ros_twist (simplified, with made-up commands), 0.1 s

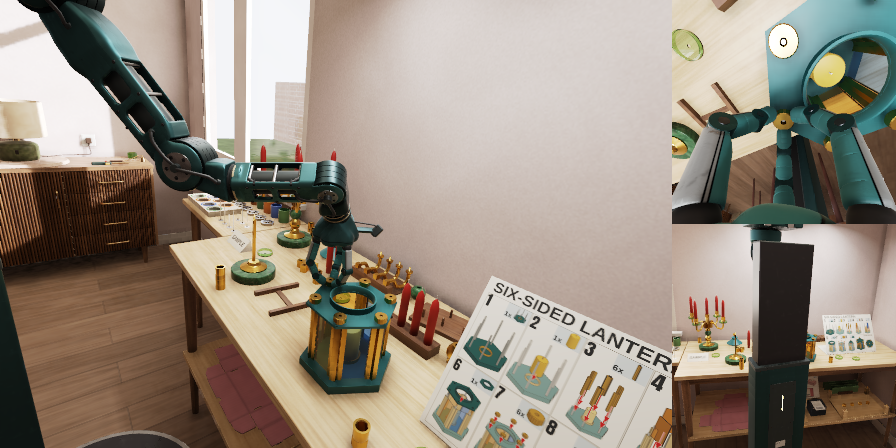R 439 -339 172, -1 1 -100, -93 -36 1, 18, tips 0 -18 152, 15 9 151, -15 9 151. Base. Camera -92 -797 544, 72 62 -33, 67 -73 9

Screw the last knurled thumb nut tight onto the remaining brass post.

twist: {linear: {x: 0.000, y: 0.000, z: 0.000}, angular: {x: 0.02, y: 0.00, z: -2.11}}
gripper: {position: 0.004}
thumb: {thumb_x: 0.000, thumb_y: 0.000, thumb_z: 0.000}
index: {index_x: 0.000, index_y: 0.000, index_z: 0.000}
middle: {middle_x: 0.000, middle_y: -0.010, middle_z: 0.000}
cmd_vel: {linear: {x: 0.000, y: 0.000}, angular: {z: 0.00}}
